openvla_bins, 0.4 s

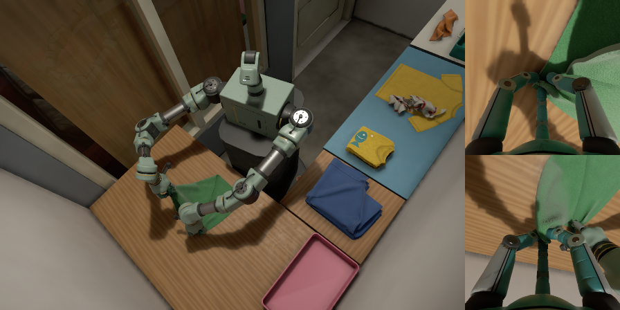R -305 173 1345, 16 45 88, 57 69 -45, 6, tips 0 -9 148, 11 7 147, -9 6 148. L -178 380 1438, 6 53 85, -20 -82 53, 19, tips 0 17 147, 13 -8 147, -17 -11 146. Base. Camera 2204, -16 -45 -88

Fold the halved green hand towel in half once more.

128 128 128 128 128 128 61 128 128 128 128 128 128 128 128 128 129 127 128 128 128 128 0 128 123 128 123 130 127 132 130 128 128 128 128
